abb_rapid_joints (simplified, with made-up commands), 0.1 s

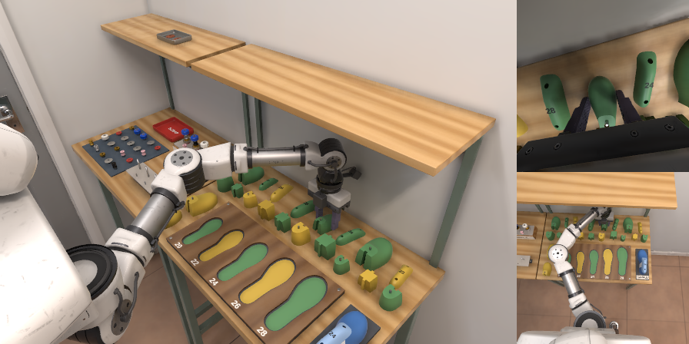R joints -34 101 94 75 -101 -89 -39, 848 -36 21, 0 0 -100, -3 -100 0, 47. Torso joints 520. Base. Camera 228 -512 765, 51 63 -59, 75 -66 -6
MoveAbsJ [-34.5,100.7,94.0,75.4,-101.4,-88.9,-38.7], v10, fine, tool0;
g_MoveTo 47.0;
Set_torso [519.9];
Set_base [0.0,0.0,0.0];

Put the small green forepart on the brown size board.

MoveAbsJ [-34.8,102.4,92.8,75.2,-102.8,-90.4,-38.4], v100, fine, tool0;
g_MoveTo 40.7;
